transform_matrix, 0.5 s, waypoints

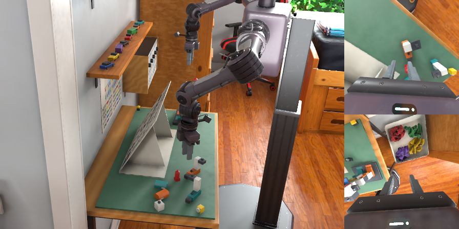R 456 -310 251, 0 0 -100, 5 -100 0, 44. L 245 407 103, 0 0 -100, -69 73 0, 32. Base. Camera -101 1713 954, 27 -85 -45, -94 -32 4
right matrix: 0.999 0.049 0.002 0.456 0.050 -0.999 -0.004 -0.310 0.001 0.004 -1.000 0.251; gripper: 0.044
left matrix: -0.725 -0.689 -0.003 0.245 -0.689 0.725 -0.001 0.407 0.003 0.001 -1.000 0.103; gripper: 0.032
base: 0.000 0.000 0.000

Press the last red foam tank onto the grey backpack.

right matrix: 0.999 0.049 0.001 0.457 0.049 -0.999 -0.003 -0.310 0.001 0.003 -1.000 0.251
left matrix: -0.681 -0.733 -0.007 0.261 -0.733 0.681 -0.003 0.466 0.007 0.003 -1.000 0.080
